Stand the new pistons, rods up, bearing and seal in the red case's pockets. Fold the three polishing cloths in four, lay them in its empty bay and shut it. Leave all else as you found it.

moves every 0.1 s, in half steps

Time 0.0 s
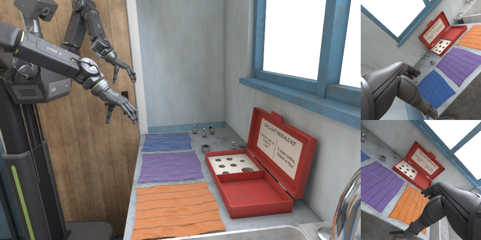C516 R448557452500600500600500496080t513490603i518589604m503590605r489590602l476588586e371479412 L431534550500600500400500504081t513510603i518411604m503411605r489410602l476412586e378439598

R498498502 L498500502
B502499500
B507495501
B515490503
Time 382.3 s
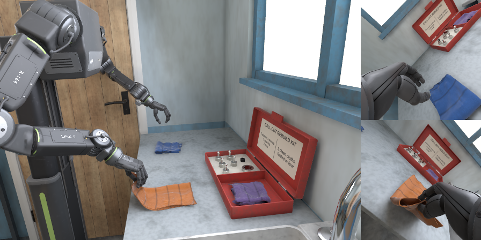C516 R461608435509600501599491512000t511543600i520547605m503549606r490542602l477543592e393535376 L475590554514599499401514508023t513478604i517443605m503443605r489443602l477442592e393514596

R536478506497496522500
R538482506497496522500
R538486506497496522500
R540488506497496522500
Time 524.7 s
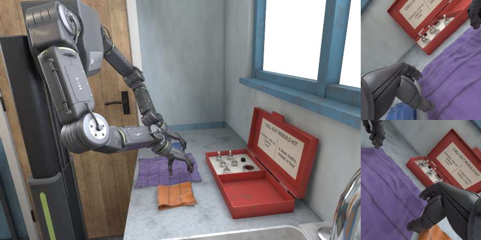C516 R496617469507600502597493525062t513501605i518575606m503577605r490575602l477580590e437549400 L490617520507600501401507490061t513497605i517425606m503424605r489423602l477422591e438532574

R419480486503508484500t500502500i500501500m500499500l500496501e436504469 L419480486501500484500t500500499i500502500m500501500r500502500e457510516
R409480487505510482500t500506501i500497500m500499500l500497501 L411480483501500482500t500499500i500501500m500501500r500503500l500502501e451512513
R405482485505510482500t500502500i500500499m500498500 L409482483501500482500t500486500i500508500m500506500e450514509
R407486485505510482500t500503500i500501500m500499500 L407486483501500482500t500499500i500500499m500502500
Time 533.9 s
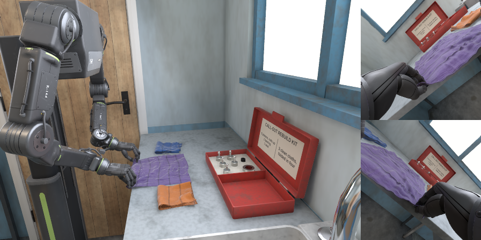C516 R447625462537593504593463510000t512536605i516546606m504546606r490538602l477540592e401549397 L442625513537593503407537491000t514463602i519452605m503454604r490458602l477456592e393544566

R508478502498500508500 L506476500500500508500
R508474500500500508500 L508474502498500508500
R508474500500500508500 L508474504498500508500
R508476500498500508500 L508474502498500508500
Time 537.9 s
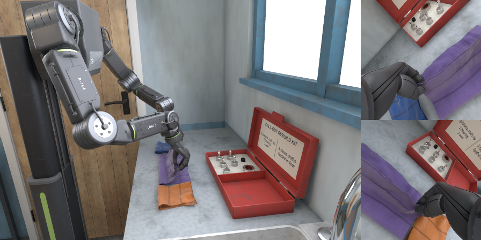C516 R494612467464593496593537509000t512536605i516546606m504546606r490538602l477540592e441550408 L489611520464593497407464492000t514463602i519453605m503455604r490458602l477456592e432537571

hold
hold
hold
hold
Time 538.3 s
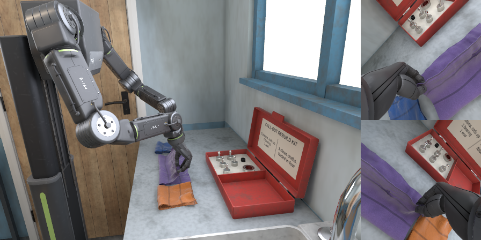C516 R495613467462592496592538509000t512536605i516546606m504546606r490538602l477540592e442550409 L490612520462593496408462492000t514463602i519453605m503455604r490458602l477456592e433538570

hold
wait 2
R504504500500500502500 L504504500500500502500
R508508500498500504500 L508508500500500504500
R512512501498500506500 L512512501498500506500
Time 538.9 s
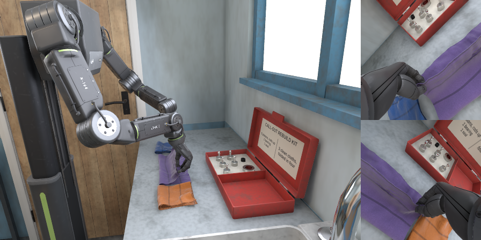C516 R496614467461592496592539509000t512536605i516546606m504546606r490538602l477540592e443550409 L490613520461592496408461492000t514463602i519453605m503455604r490458602l477456592e434538570

R512514501498500506500 L514514501498498506500
R512514503500500506500 L514516501498498506500
R512514501500500506500 L514516501500500506500
R512512501 L512514501500500506500
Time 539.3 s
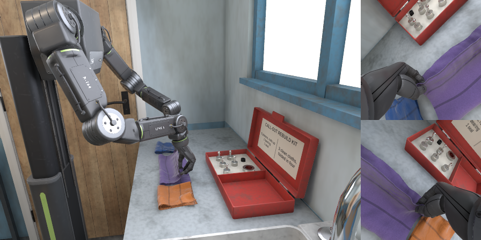C516 R498616468458590496590543509000t512536605i516546606m504546606r490538602l477540592e446549412 L493616521458590495410457491000t513463602i519453605m503455604r490458602l477456592e437538567

R508512500500500504500 L510514499
R508512500 L508514500500500504500
R506512500498500502500 L506514500
R506514502498500502500 L506512500500500502500
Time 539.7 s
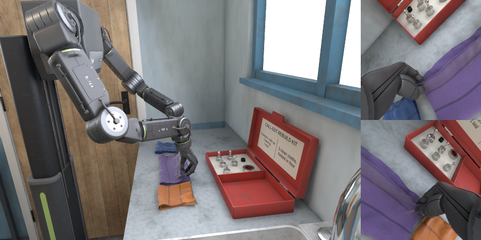C516 R500618468456590496589544509000t512536605i516546606m504546606r490538602l477540592e447549414 L495618521455589496411455491000t513463602i519453605m503455604r490458602l477456592e439539564

R504514502500500504500 L504512502500500502500
R504514502e517494509 L506512502500500502500
R504512500500500502500e518492505 L504512500500500502500
L504508498500500502500
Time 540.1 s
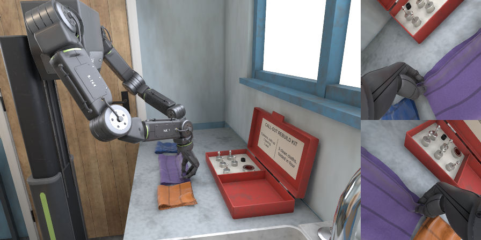C516 R501621468454589495588546508000t512536605i516546606m504546606r490538602l477540592e450548416 L496621521454589496412454492000t513463602i519453605m503455604r490458602l477456592e440539562

hold
hold
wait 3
L496498500
hold
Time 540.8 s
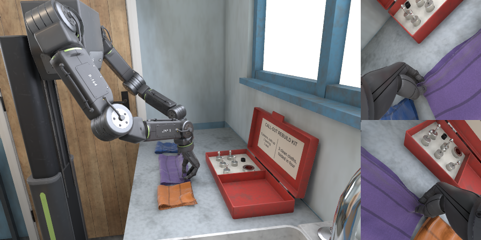C516 R501621468454589495588546508000t512536605i516546606m504546606r490538602l477540592e450548416 L496621521453588496412453491000t513463602i519453605m503455604r490458602l477456592e440539562

hold
hold
R500496500500500502500 L498496500
R500492500 L498492500i498509497
Rt502511495i501492497m500498498r499505501l498504501 L500492500t500495497i498505498m500498500r500497501l499497500
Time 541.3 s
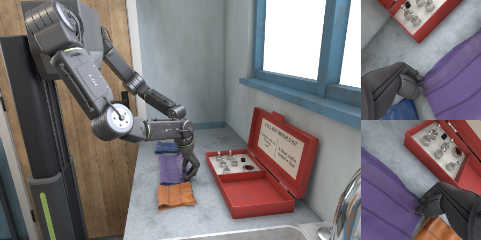C516 R501621468453588495588547508000t512536605i516546606m504546606r490538602l477540592e451547416 L496621521453588496412453491000t513463602i518453605m503455604r490458602l477456592e440539562

R500494500t501497499i502505500m500505499r499511501l498511501 Lt500506501i499497500m500493501r500490501l500492500
R502496500t501487500i502509499m500510500r500517500l499516501 L502496500t500514502i500491500m500489501r500486501l501490500
R502496500t500485500i501511499m500510500l501514499e514492497 L502496500t500515502i500490500m500491501r500490500l500491500
R504496500i500507499r501508499l501508499e518490495 L504496500t500510502i500493501r500494499l500493500
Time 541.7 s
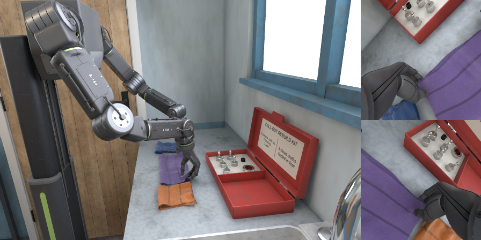C516 R502620468453588495588547508015t513527604i518554606m504555605r489554603l476555593e451547416 L496620521453588496412453491017t513474604i517446605m503445605r490445603l477446592e440539562

R504496500t500495500l501504499e518490495 L504496500t500504501i500498501r500498499l500495500
R506496500e514492499 L506496500t500501500
R506496500r500501500 L506496500
R508494500m500499500 L508494500
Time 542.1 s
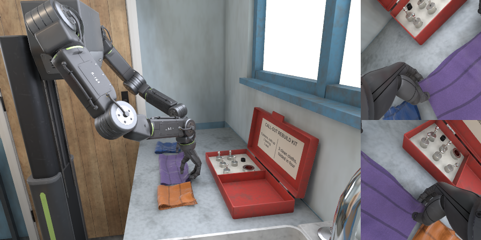C516 R503620468453588495588547508023t513521604i517557605m504557605r490557602l477559592e454546415 L498620521453588496412453491022t513478605i517443606m503443605r490443602l477441592e441539562

R510492499500500498500 L510492499500500498500
R512492501 L512490501
R514492501502500496500 L512490501500500496500
R514490501 L514492501
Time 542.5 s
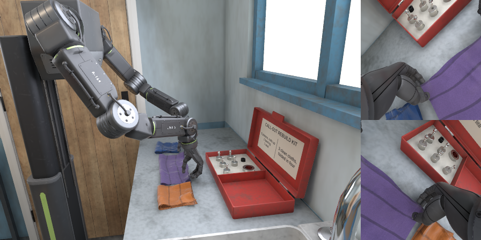C516 R505619469454589495588546508022t513521604i517557605m504556605r490557602l477559592e455545416 L500619522454589496412454492022t513478604i517443606m503443605r490443602l477441592e442538562

R512490501 L514492501
R512490499500500496500 L512492499500500498500
R510492499 L510490499500500496500
R506494500 L506494500
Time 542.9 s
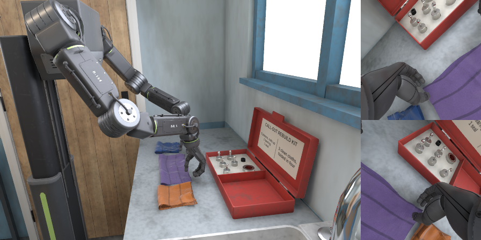C516 R508617469456589496589545509022t513521604i517557605m504556605r490557602l477559592e456545416 L502617522456589495411455492022t513478604i517443606m503443605r490443602l477441592e443538561

hold
L500498500
hold
hold
L498498498
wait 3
R498490502502494492500 L498494500502500496500
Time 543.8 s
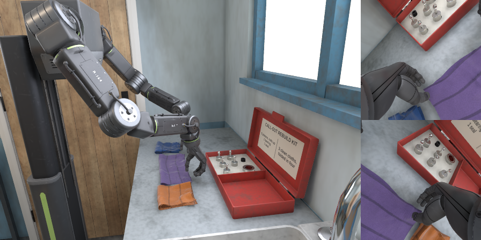C516 R508617469456590496589544509022t513521604i517557605m504556605r490557602l477559592e456544416 L503617522456590495411456492022t513478604i517443606m503443605r490443602l477441592e443538562

R496480504503486484500 L496488500502500492500
R494470506505478476500 L496480502501498488500
R492466506507474474500t500497500i500503500m500504500r500504500l500503500 L496474502501500486500e487492525
R489468511507472476500t500491500i500509500m500510500r500509500l500509500 L496472504503500482500e485492527
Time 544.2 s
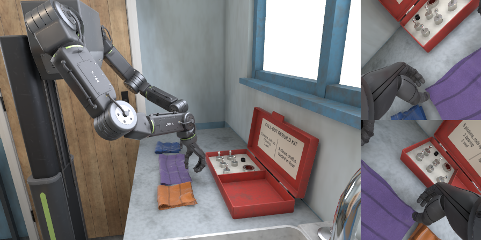C516 R508613470467594493592533519024t513521604i517558605m504557605r490558602l477560592e454545411 L503615522462592496408462491022t513478604i517443606m503443605r490443602l477441592e441538564

R487476513507470482500t500486500i500514500m500514500r500514500l500514500 L494472506503500482500t500502500i500497499m500498500r500497500l500497500
R483484517507466486500t500483500i500516500m500516500r500516500l500516499 L492474506503500482500t500508500i500492499m500492500r500492500l500492500
R481488521507462490500t500482500i500517500m500517500r500515500l500514496 L489476511501500482500t500513500i500487500m500487500r500489500l500489500
R477492523508460492500t500483499i500514500m500517500r500514500l500513495 L485478517501500484500t500517500i500484500m500484500r500487501l500485499
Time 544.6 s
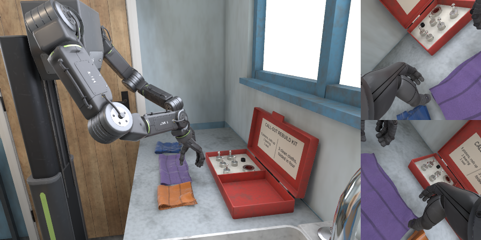C516 R506610473478597492590523538062t512502605i518577605m504576605r490577602l477578590e452545407 L502610524472596497404472491037t513485605i517436605m503435605r490436602l477433592e437536569

R475494523506460494500t500487499i500509500m500513500r500513500l500510495 L481480521501500488500t500518500i500483500m500483500r500485500l500485497
R475496525506458494500i500506499 L475484527501500490500t500517499i500483499m500483500r500484500l500486495
R475496525506458494500i500504499 L474486529501500490500t500514498m500486500r500486499l500489495
R475496525508458494500 L472488530501500490500
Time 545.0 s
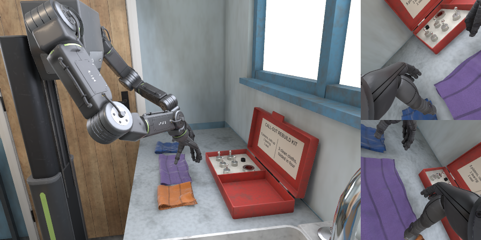C516 R503609477485598490578518560080t512490603i518587605m504589606r490589602l476588586e453544405 L499607528479598498403479490080t513506604i518415605m503414605r489416602l477415587e432535575

R475496523508460494500l500499501 L472490532501500490500i500496499r500494500
R475496523508460494500 L472490532501500490500
R475496523508460494500l500500501 L472488532501500490500i500498500r500498500
R475498523508460494500 L472488530501500490500
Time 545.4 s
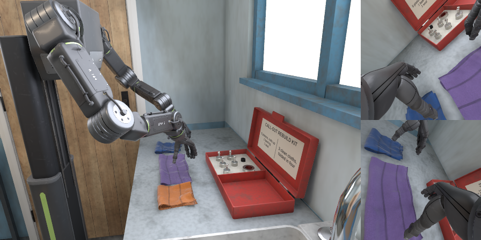C516 R499609481491599492562512577080t512490603i518589604m504589606r490590602l476587586e454543403 L495606534485599499402485490081t512510603i518410604m503411605r489410602l477413586e426532580

R475500523508460494500e522486497 L472490530499500490500
R477502523506460494500 L472492530501500490500
R479504521506460494500 L472494530501500490500
R477506521506460496500 L473496527502500492500
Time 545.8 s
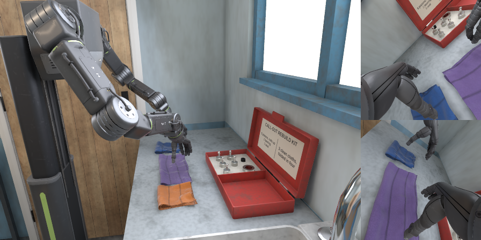C516 R495609486497600493542507590080t512490603i518589604m504589606r490590602l477586587e458541403 L491604539491600499401491490081t512510603i518411604m503411605r489410602l477413586e420529585

R477508521508458498500 L473498527500500494500
R477512521508458500500 L475500525500500494500
R479514519508458500500 L475504523500500494500
R481516517506460500500 L475506523
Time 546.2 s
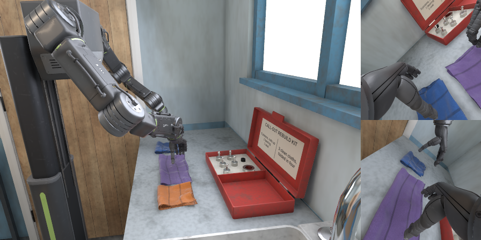C516 R492611490499600497519503598080t512490603i518589604m504589606r490590602l477586587e462538405 L487604544495600499401495490081t512510603i518411604m503411605r489410602l477413586e415527588

R481518517506460500500 L475506523502500496500
R483518515506464500500 L475506523502500496500
R487520513506472500500 L475506523502500494500e485484513
R490522507504484500500 L475508523
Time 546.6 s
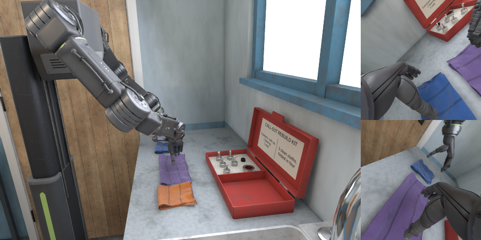C516 R489615493500600500497500600080t512489603i518589604m504589606r490590602l477586587e465537410 L483606548498600500401498490081t512510603i518411604m503411605r489410602l477413586e412524590

R492524502502492500500 L477506521500500494500
R496524500 L481506515
R496522500 L485504511
R498514498 L490502507
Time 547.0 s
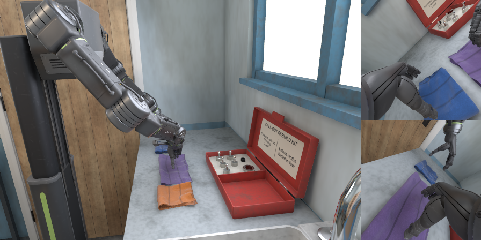C516 R488619494500600501494499600080t512489603i518589604m504589606r490590602l477586587e464539413 L480607551500600500400500490081t512510603i518411604m503411605r489410602l477413586e409522592

hold
hold
hold
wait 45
R498504498
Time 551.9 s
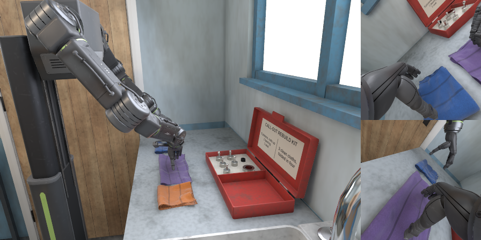C516 R488620493500600501494499600080t512489603i518589604m504589606r490590602l477586587e463539413 L480607552500600500400500490081t512510603i518411604m503411605r489410602l477413586e409522592

R498510498
R496514498502500500500
R496516498
R496514498
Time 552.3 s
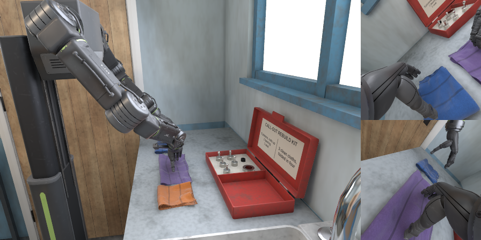C516 R488622494500600502494498600080t512489603i518589604m504589606r490590602l477586587e463540414 L480607552500600500400500490081t512510603i518411604m503411605r489410602l477413586e409522592

R496510496
R498508496
R498506498
R498504498
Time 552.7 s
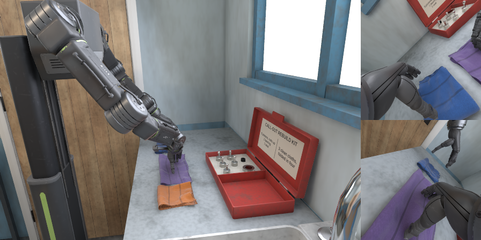C516 R488624493500600502494498600080t512489603i518589604m504589606r490590602l477586587e462540415 L480607552500600500400500490081t512510603i518411604m503411605r489410602l477413586e409522592

R498502498
R498500498500506498500
R496500500500512498500
R494500502500520500500
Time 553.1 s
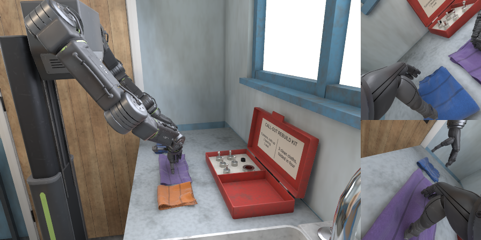C516 R488624493500600502497498600080t512489603i518589604m504590605r490590602l477586587e461541415 L480607552500600500400500490081t512510603i518411604m503411605r489410602l477413586e409522592

R494500502500524500500m499500500
R494500502500528500500
R494500502500528500500
R494500502500528500500m499500500
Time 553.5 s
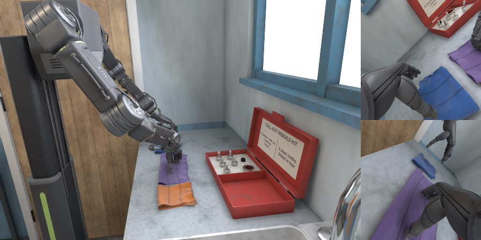C516 R487624494500600502512498599080t512489603i518589604m503590605r490590602l477586587e459542413 L479607552500600500400500490081t512510603i518411604m503411605r489410602l477413586e409522592

R492500502500528500500
R492500502500528500500
R492500500500530498500
R492500500500532498500
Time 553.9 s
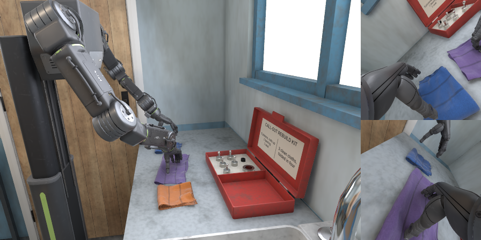C516 R486624495500600502528498596080t512489603i518589604m503590605r490590602l477586587e453546412 L480607552500600500400500490081t512510603i518411604m503411605r489410602l477413586e409522592

R494500500500532498500
R494500500500532500500m500499500
R494500498500530500500
R494500498500530500500t501500500
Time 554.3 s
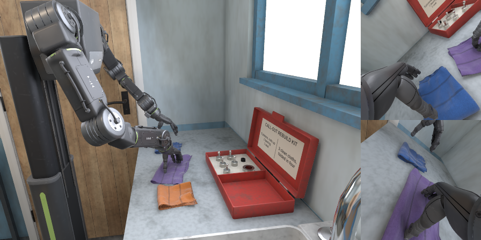C516 R485624495500600502545498589080t512489603i518589604m503590605r490590602l477586587e444550413 L479607552500600500400500490081t512510603i518411604m503411605r489410602l477413586e409522592

R494500496500530498500
R494500496500530498500m500499500
R494500496500532498500
R496500498500532500500
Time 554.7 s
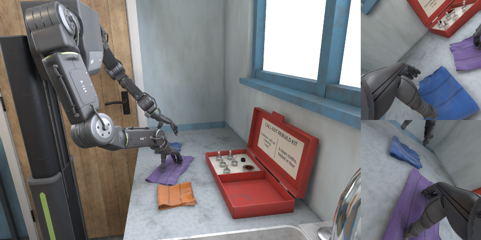C516 R485624495501600502561498580080t513489603i518589604m503590605r490590602l477586587e435553416 L480607552500600500400500490081t512510603i518411604m503411605r489410602l477413586e409522592

R496500496500534500500
R496498496500534500500
R496500496500536498500
R496500496500536498500m500500501e454506532
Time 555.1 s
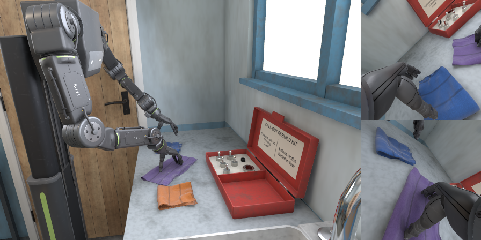C516 R484624495501600502575498566080t513489603i518589604m503589605r490590602l477586587e426555420 L480607552500600500400500490081t512510603i518411604m503411605r489410602l477413586e409522592

R496500496498536498500
R496500496498536500500
R496500496500536500500m500499500
R496500496500534500500
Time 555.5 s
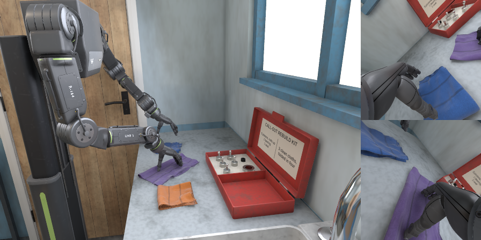C516 R484624494501600501588498548080t513489603i518589604m504590605r490590602l477586587e419556426 L479607552500600500400500490081t512510603i518411604m503411605r489410602l477413586e409522592

R498500496500534500500e477500529
R498500496500532500500e491500522
R498500496500532500500e499500516
R498500496500532500500e505498514
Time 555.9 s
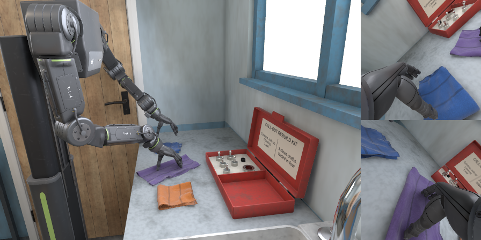C516 R484624494501600501595498530080t513489603i518589604m504590605r490590602l477586587e416556430 L479607552500600500400500490081t512510603i518411604m503411605r489410602l477413586e409522592

R498500496498534500500e509498514
R498500496498534500500m499499500e513498513
R498500496500532500500e513500511
R500500498500522500500
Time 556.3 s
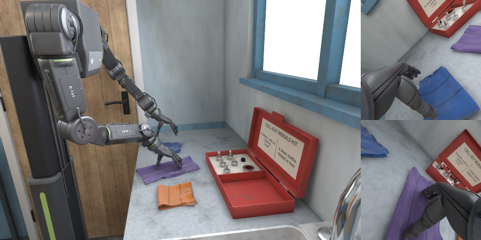C516 R483624494502600500599498511080t513489603i518589604m503590605r490590602l477586587e418555432 L479607552500600500400500490081t512510603i518411604m503411605r489410602l477413586e409522592

hold
R498498498
hold
hold
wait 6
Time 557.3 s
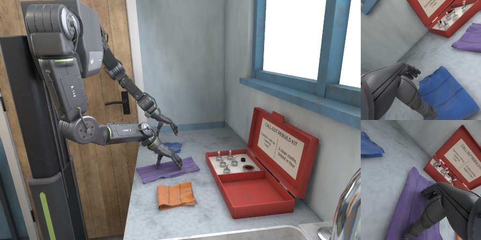C516 R483624494501600500600499506080t513489603i518589604m504589605r490590602l477586587e418555433 L480607552500600500400500490081t512510603i518411604m503411605r489410602l477413586e409522592

hold
hold
Rm501500500
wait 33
R498500498500500498500e506500496
R498500498500500496500e510500493
R498500498500504496500e514500493
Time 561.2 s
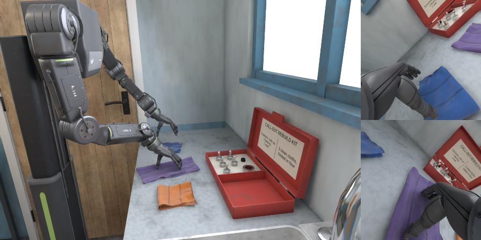C516 R483624494503600500600497506080t513489603i518589604m504589605r490590602l477586587e419555432 L480607552500600500400500490081t512510603i518411604m503411605r489410602l477413586e409522592

R498500498502508498500e512500499
R500500498502512500500
R498500498500516500500e510498507
R498500500500518500500
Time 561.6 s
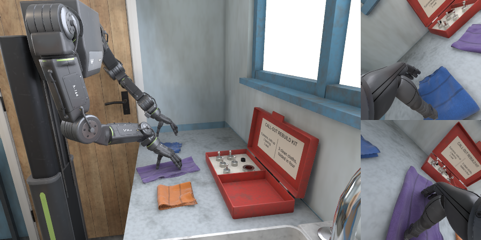C516 R483624493503600500600497499080t512489603i518589604m504589605r490590602l477586587e421555433 L479607552500600500400500490081t512510603i518411604m503411605r489410602l477413586e409522592

R498500500500520498500e513498511
R500500498500520498500
R500500498500520498500t501501500e513498513
R500500498500520500500
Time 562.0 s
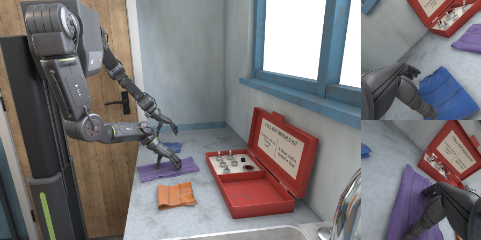C516 R483624493503600499599497487080t512488603i518589604m504589605r490590602l477586587e422555435 L479607552500600500400500490081t512510603i518411604m503411605r489410602l477413586e409522592

R498500498500518500500e515496511
R498500498500518500500
R498500498500514500500t502502500e517496509
R500500498500510500500
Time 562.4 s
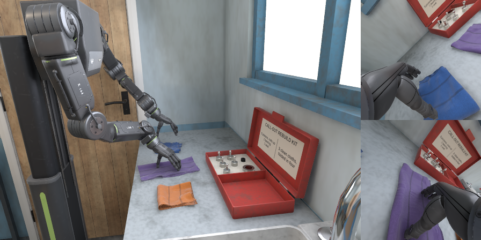C516 R483624494503600499597497477080t513490603i518589604m504589605r490590602l477586587e424554436 L480607552500600500400500490081t512510603i518411604m503411605r489410602l477413586e409522592

Rt502502500
Rt501503501
Rt501504501m499500500
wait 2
Rt501502501
hold
Rt500501500
R498500498
hold
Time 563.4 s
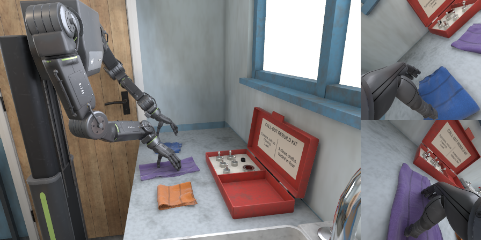C516 R483624494502600499597497476080t514492603i518589604m503589605r490590602l477586587e425554437 L480607552500600500400500490081t512510603i518411604m503411605r489410602l477413586e409522592

hold
hold
hold
hold
hold
hold
hold
hold
hold
hold
hold
hold
Rt499501500
hold
hold
hold
hold
hold
hold
hold
hold
hold
Rt500501500
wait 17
R498492498500498498500
R498484498500496496500e507502486
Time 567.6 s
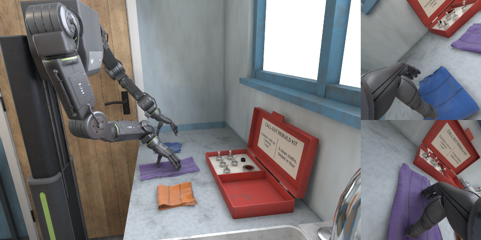C516 R483624494503600499597497477080t513493603i518589604m503589605r490590602l477586587e425554437 L480607552500600500400500490081t512510603i518411604m503411605r489410602l477413586e409522592

R498476498500494496500t500499501e511504477
R496472498500494496500t500505502i500497501m500497500r500498500l500497501e511504475
R492472496500492496500i500495501m500495500r500496500l500496502e503504476
R484474495500490494500m500495500r500496500l500496502e495502474
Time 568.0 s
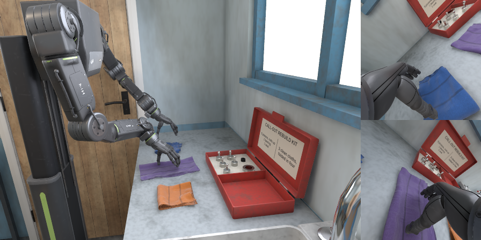C516 R483619493506600499598494481075t513497605i518585605m503586605r490586602l477581589e426555432 L480607552500600500400500490081t512510603i518411604m503411605r489410602l477413586e409522592

R472476491499488490500i500495500m500495500r500496500
R455478486499484484500t499503500i500498500m500499500r500495500
R441480483499480480500t500509501i500496501m500498501
R429480480499478478500t500499500i500499500m500498500
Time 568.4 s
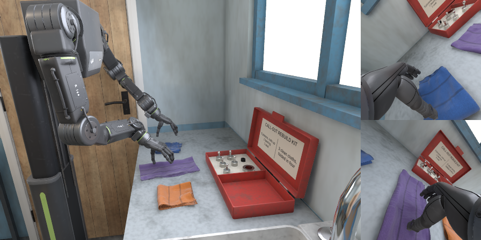C516 R476616492515599499598485491066t513503605i518581606m503583606r490581602l477580590e422556426 L479607552500600500400500490081t512510603i518411604m503411605r489410602l477413586e409522592

R427484480499478478500
R427488480499480478500e443500453
R431496482501484480500e444498463
R433502483501486482500
